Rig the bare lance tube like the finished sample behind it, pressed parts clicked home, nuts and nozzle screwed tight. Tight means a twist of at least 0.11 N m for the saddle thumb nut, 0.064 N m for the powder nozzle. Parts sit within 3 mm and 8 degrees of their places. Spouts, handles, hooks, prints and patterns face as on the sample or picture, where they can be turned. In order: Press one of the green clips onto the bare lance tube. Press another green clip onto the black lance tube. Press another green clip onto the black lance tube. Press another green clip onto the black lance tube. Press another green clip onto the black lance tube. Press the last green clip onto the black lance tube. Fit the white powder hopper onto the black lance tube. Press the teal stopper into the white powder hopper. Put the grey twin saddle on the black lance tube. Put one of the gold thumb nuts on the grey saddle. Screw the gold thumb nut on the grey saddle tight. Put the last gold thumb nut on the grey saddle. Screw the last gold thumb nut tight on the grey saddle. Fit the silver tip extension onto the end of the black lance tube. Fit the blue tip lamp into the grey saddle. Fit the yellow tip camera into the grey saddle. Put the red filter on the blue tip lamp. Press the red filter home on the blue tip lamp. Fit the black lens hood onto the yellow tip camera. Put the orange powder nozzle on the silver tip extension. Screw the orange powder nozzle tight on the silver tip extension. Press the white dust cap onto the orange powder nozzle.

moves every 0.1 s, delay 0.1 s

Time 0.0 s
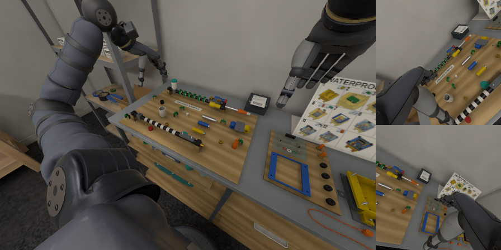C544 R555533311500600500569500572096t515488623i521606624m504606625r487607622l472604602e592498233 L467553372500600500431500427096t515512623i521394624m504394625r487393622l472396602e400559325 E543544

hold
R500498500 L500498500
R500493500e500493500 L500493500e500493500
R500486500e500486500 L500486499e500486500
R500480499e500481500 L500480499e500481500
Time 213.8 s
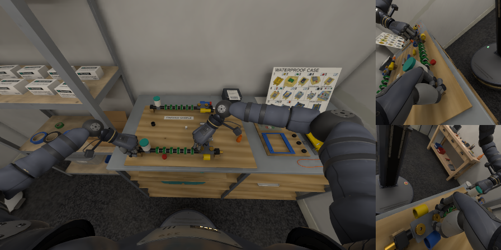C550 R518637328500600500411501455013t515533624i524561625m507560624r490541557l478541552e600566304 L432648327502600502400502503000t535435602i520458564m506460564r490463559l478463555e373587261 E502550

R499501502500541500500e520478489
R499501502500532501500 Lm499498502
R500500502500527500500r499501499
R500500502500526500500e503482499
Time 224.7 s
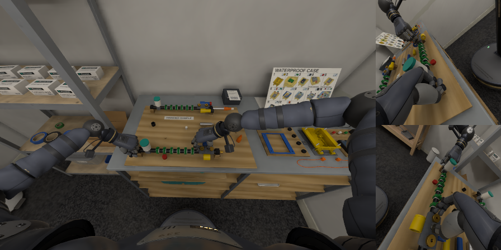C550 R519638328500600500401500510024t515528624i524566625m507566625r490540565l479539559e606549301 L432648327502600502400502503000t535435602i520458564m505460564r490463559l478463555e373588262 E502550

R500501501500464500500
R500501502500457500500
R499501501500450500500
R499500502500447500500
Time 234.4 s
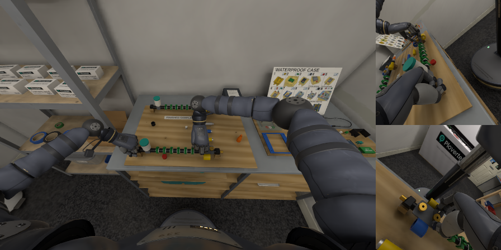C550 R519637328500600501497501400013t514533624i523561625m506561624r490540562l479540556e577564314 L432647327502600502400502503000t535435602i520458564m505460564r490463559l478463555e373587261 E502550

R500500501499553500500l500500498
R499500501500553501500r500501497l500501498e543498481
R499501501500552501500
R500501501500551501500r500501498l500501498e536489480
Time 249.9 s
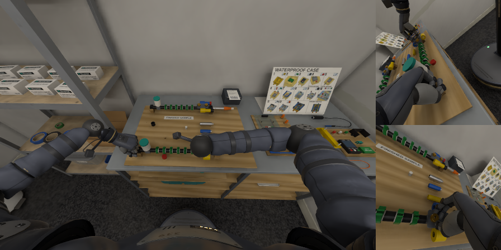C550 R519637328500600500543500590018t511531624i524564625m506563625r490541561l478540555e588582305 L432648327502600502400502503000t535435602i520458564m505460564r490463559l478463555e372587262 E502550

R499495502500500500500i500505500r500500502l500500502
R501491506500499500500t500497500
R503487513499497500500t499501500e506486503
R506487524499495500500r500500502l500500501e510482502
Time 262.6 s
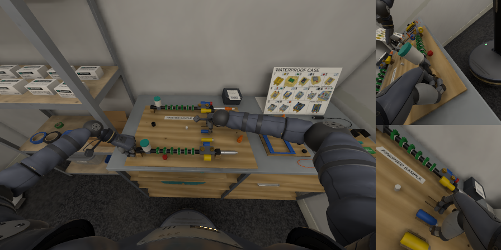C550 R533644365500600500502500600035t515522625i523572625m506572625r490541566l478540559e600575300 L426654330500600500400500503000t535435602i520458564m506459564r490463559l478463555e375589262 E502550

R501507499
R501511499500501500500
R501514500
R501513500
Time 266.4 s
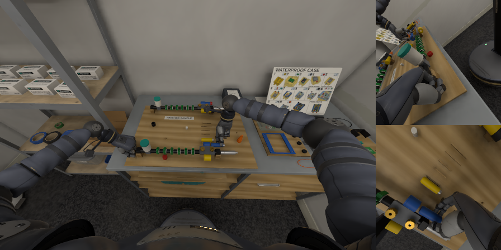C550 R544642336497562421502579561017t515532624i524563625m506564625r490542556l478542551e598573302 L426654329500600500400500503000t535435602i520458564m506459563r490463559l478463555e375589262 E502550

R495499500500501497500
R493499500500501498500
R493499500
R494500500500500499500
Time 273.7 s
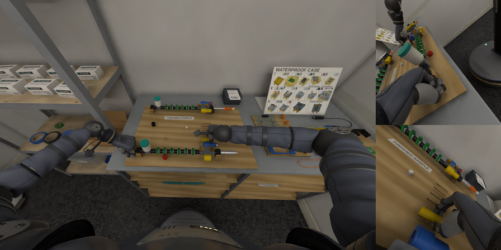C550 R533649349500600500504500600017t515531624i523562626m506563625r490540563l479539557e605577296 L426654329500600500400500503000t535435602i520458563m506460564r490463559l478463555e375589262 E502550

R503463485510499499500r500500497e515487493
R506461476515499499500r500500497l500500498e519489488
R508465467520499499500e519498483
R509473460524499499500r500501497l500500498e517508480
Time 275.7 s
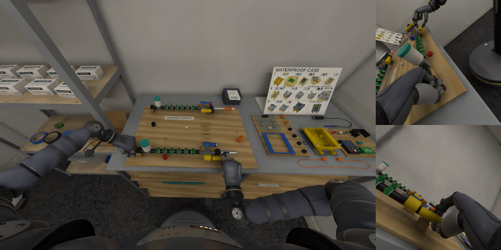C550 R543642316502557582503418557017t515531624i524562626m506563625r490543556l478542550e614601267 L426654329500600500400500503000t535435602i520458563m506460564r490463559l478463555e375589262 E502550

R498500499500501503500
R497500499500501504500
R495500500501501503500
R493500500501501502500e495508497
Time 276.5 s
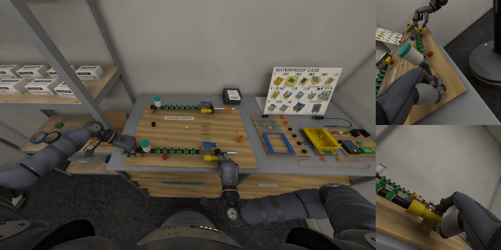C550 R540642316501557582509418556017t515531624i524562626m506563625r490543556l478542550e612605265 L426654329500600500400500503000t535435602i520458563m506460564r490463559l478463555e375589262 E502550

hold
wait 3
R499500499
R497500500t504530488i498484494m500487494r500499501l501500501
R494500500t507545475i496476489m499479489
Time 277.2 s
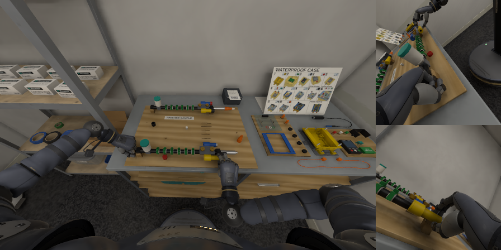C550 R539642316501556583508418556017t515531624i524562626m506563625r490543556l478542550e611606265 L426654329500600500400500503000t535435602i520458563m506460564r490463559l478463555e375589262 E502550

R492499500t508549469i495473486m499476486
R491499500t508550469i493472486m498475486
R492500499r500501499
R494500499
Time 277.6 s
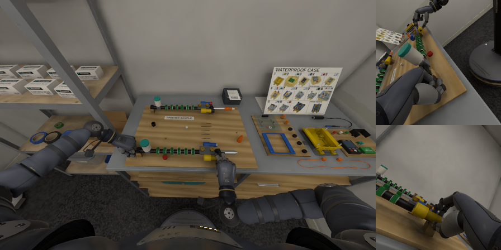C550 R536642316501556583509418556015t515532624i526560625m507562625r490542557l479542551e608608266 L426654329500600500400500503000t535435602i520458563m506460564r490463559l478463555e375589262 E502550

R495500499t509550468 L501500500
R496500499 L502500500
R495499499e497504497 L503500500
R493498499e496506494 L505500499
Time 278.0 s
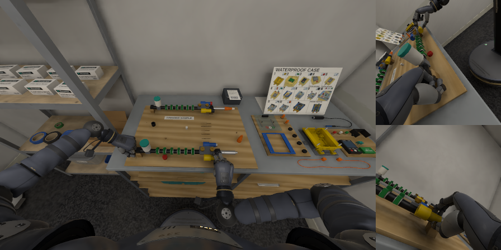C550 R534642316502556583509418556015t515532624i526560625m508562625r490543556l479542551e607609266 L426654329500600500400500503000t535435602i520458563m506460563r490463559l478463555e375589262 E502550

R491498498e496507494 L506500499m499499501
R490498498500499500500 L507500499
R489498497 L508499499
R488498497 Lm500498502
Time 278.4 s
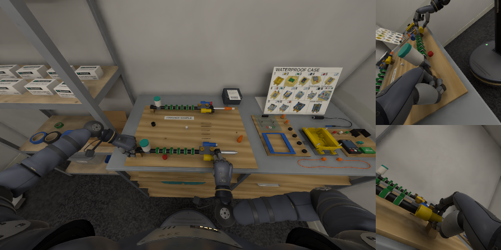C550 R533641316503556582509418556015t513532624i525560625m508562625r490543556l479542551e606610264 L427654329501600500400501502000t535435602i520458563m505461561r490463559l478463555e374589262 E502550

L508500498m500498503
R490497498
Li501499501m500498505
hold
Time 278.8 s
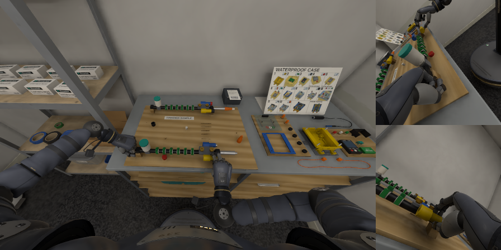C550 R533641315504557582509418556015t513532624i525560625m508562625r490543556l479542551e606611264 L427654329502600500400502502000t535435602i520459563m505461560r490463559l478463555e375590262 E502550

Lm500497506
Rt506540480i495479491m498481490 Lm500497506
R493498499t502515496i498493498m499493498 L506500498i500499502
R496499499t500499500i501501500m500501500 L503500498m500497506
R499500500t501498500i502502500m499502500 L501500498m500496507
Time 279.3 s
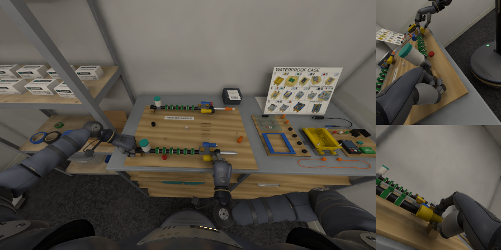C550 R533641315503557582509418556017t511530624i524561626m508562625r490543556l479542551e606611264 L427654329502600500400502502000t535435602i521457564m505460563r490463559l478463555e375590262 E502550

R501500499t503498500i501503500m500504500 L500500498i500501500m500496506
R502498497t502497500i500504500m500504500 L500500499
R502495493t503491500i499509500m499510500r500498503l500499501 L501500499500501502500m500497504
R501491487t502493500m499506500r500499503l501498505 Lm500498503
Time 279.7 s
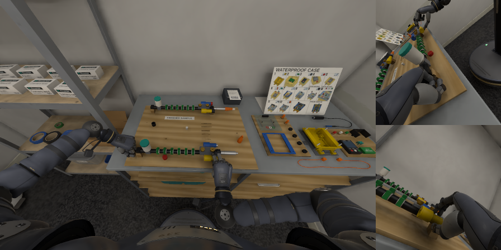C550 R533640314502557582508418556027t513526624i525566626m508568625r490543557l478542551e607610263 L426654329501600500400501503000t535435602i521458564m505457568r490463559l478463555e375589262 E502550

R501488483t502496500i499505500m499503500r500498506l500499504 Lm500499502
R500490485t501500500r500499503l500499503e503502487 Lm500500501
R501493490t500501500l500500502e503503486 Lm501500500
Rt500501500r500500502 Lm500500499
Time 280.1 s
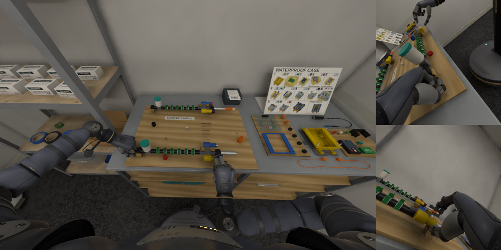C550 R533637308502557582508418556035t515521624i524571626m507571625r490541561l478540556e608611260 L426654329500600500400500503000t535435602i521458564m505457569r490463559l478463555e375589262 E502550

R500499499l500500502 Lm500500498
Lm500501498
Rr500500502l500500502
Lm500501499
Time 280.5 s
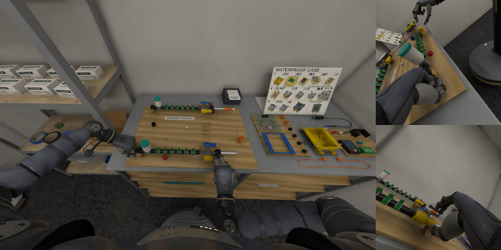C550 R533636307502557582508418556034t515522624i524571626m507571625r490541564l478540558e608612258 L426654329500600500400500503000t535435602i521458564m506458566r490463559l478463555e375589262 E502550

Rt500497501i499505501m499496498r500500502 Lm500501499
Rt500486502i497516502m498483487r500499501l501499501 Lm500502497
Rt500474500i494527500m499474469r500499501
Rt500471498i493528497m500477460
Rt500478497i494519496m501489467
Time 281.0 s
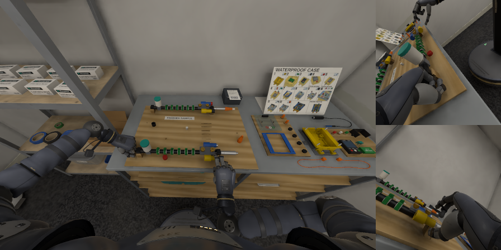C550 R533636308502557582508418556045t515510626i521586628m505554612r490540565l479539559e608612258 L426654329500600500400500503000t535435602i521458564m506460564r490463559l478463555e375589262 E502550

Rm501498479
hold
Rm500500495
Rm500500498
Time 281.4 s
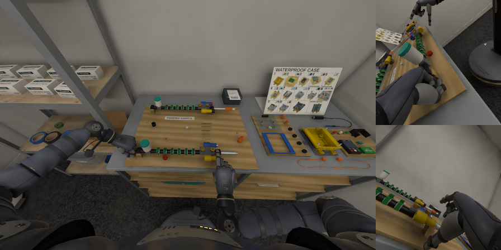C550 R533636308502557582508418556071t515488623i515605624m506543576r490540566l479539559e608612258 L426654329500600500400500503000t535435602i521458564m506460563r490463559l478463555e375589262 E502550

hold
Rt500503501i500493502
R498499500499499499500t500511501i500482501
R495498501499497497500i500483501
R490496502498494493500t500513500i500488500
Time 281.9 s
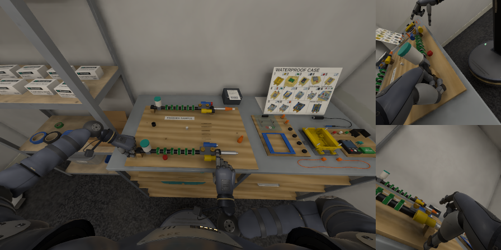C550 R532636308501557582508418557064t515491624i515598625m506543574r490540566l479539559e608612258 L426654329500600500400500503000t535435602i521458564m506460563r490463559l478463555e375589262 E502550

R484495502498491490500t500511500i500488500
R478496503497488487500t500513500i500487500
R474496503496487485500t500513500i500488500
R471497504496485484500t500512500i500495500e493495520
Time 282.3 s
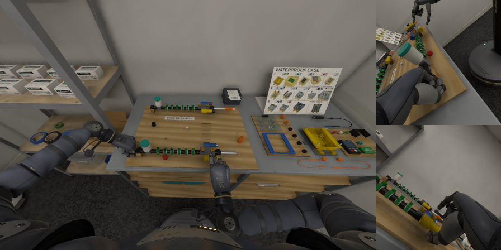C550 R524634309499560580485421560037t515509624i515577625m506543574r490540566l479539559e607610263 L426654329500600500400500503000t535435602i521458564m506460563r490463559l478463555e375589262 E502550

R468498504496484483500t500501500i500499500e491494524
R465499505496483481500t501510499i501487498m500500499r500500499l500500499e487495525
R463501505497482480500t501500500i499499500m500501500r500500501l500501500e484495527
R462502505497481479500t500504500i499500500m500501500l500500501e480493531
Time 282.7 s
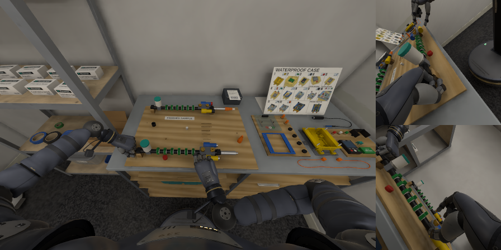C550 R509634311498566575451434556023t515518624i516569625m506543574r490540565l479539559e602608274 L426654329500600500400500503000t535435602i521458564m506460563r490463559l478463555e375589262 E502550

R461503505497481479500t499501500m500500501l500500501e476491533
R461505504497482479500e473489534
R462506504498482479500i500501500e470487534
R464507504498482480500e469485532
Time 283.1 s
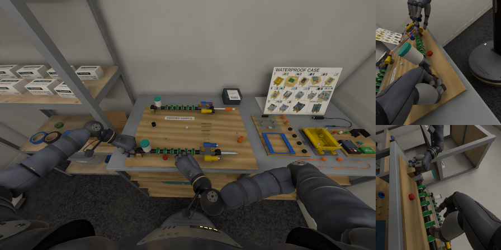C550 R495636313499569573423453543023t515520624i515572625m506544575r490540567l479539560e593605285 L426654329500600500400500503000t535435602i521458564m506460563r490463559l478463555e375589262 E502550

R466509504498483481500e468483530
R469510504498485483500e468482527
R472511504499486484500
R476512503499487486500
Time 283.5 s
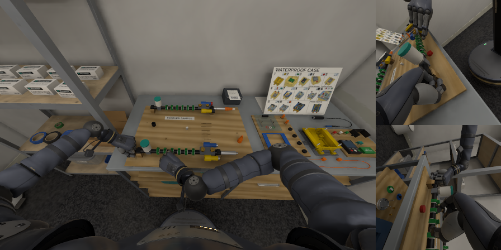C550 R480639315501571571405480522023t515521624i515573625m506544575r490540567l479539560e579598298 L426654329500600500400500503000t535435602i521458564m506460563r490463559l478463555e375589262 E502550

R480513502499489488500
R487510501500492491500
R492506501500495495500
R496503500
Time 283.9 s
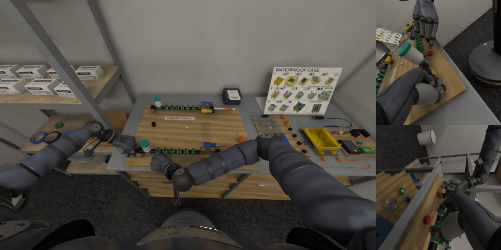C550 R471645316503571571400498506023t515521624i515573625m506544575r490540567l479539560e569593304 L426654329500600500400500503000t535435602i521458564m506460563r490463559l478463555e375589262 E502550

hold
R501500500500500500500
hold
hold
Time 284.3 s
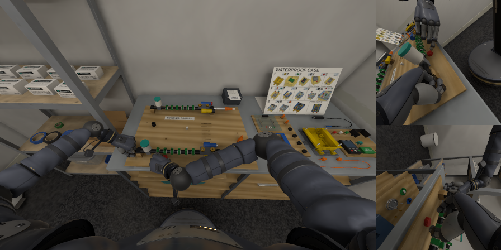C550 R470645316503571571400500504023t515521624i515573625m506544575r490540567l479539560e568593305 L426654329500600500400500503000t535435602i521458564m506460563r490463559l478463555e375589262 E502550

R501502501
R501504503
R502507506
R502509509
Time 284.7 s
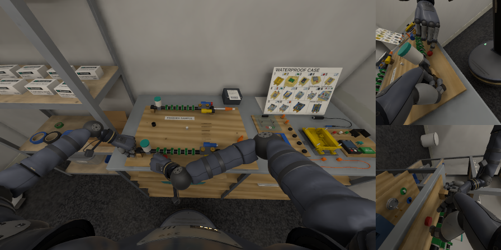C550 R470647317503571571400500504023t515521624i515573625m506544575r490540567l479539560e568593305 L426654329500600500400500503000t535435602i521458564m506460563r490463559l478463555e375589262 E502550

R502511511
R501511512
R501508509e500498501
R500505505
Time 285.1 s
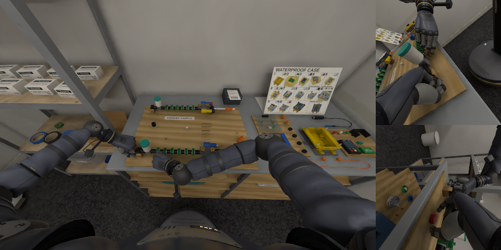C550 R471651322503571571400500504023t515521624i515573625m506544575r490540567l479539560e569593304 L426654329500600500400500503000t535435602i521458564m506460563r490463559l478463555e375589262 E502550

R500502503500499500500
hold
hold
hold
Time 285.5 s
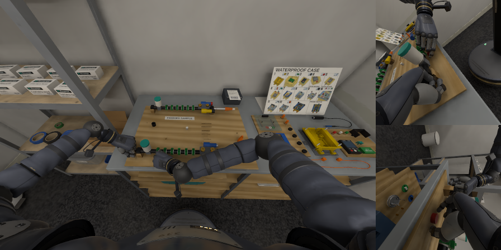C550 R471652323502571571400500503023t515521624i515573625m506544575r490540567l479539560e569593304 L426654329500600500400500503000t535435602i521458564m506460563r490463559l478463555e375589262 E502550

R500501500t500507500i500493500 L501499500
Rt500511500i500489500
Rt500511500i500489500 L502500499
Rt500501500i500498500m500500499r500500499
Rt501504498i501495498m500500498r500500498l500500498 L501500499
